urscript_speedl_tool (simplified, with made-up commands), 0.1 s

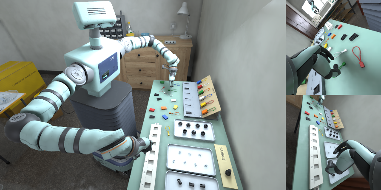R -32 526 300, 1 100 0, 82 -1 57, 15, tips 14 20 91, 14 59 91, 5 36 62. L 173 652 914, -1 100 -8, 12 8 99, 9, tips 14 -24 91, 15 -55 92, 5 -36 63. Base. Camera 688, -4 62 79, 100 6 0

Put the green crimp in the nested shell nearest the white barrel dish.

right: speedl(in_tool([0.000, 0.000, 0.000, 0.00, 0.00, 0.00]), a=5)
right: rq_move(207)
right: set_thumb([0.000, 0.000, 0.000])
right: set_index([0.000, 0.000, 0.000])
right: set_middle([0.000, 0.000, 0.000])
left: speedl(in_tool([0.012, -0.005, 0.067, 0.00, 0.00, 0.00]), a=5)
left: rq_move(227)
left: set_thumb([0.000, 0.000, 0.000])
left: set_index([0.000, 0.000, 0.000])
left: set_middle([0.000, 0.000, 0.000])
set_base([0.000, 0.000, 0.00])
